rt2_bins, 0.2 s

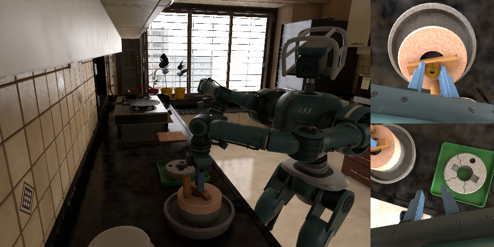R 426 -161 190, 42 9 -91, 20 -98 0, 34. L 575 40 123, -1 0 -100, 31 95 0, 28. Base. Camera 966 672 552, -45 -85 -28, -89 46 1

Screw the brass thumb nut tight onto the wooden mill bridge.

0 128 128 128 128 128 128 177 128 128 128 128 128 128 255 128 128 128
